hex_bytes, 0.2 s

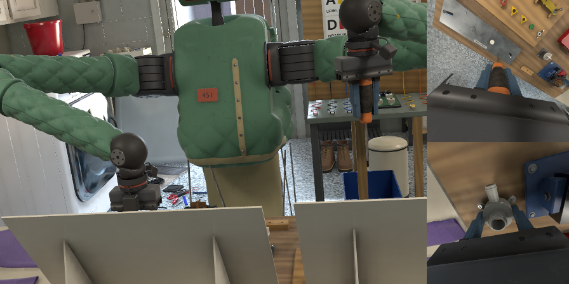R -236 552 1247, 0 100 0, 98 0 -18, 59. L 295 303 1215, 0 100 0, -99 0 -17, 29. Camera 584, -3 27 96, 99 12 0

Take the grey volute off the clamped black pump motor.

7FB7FE85D8008007FFB247F87FD7FB8008007FFFFF
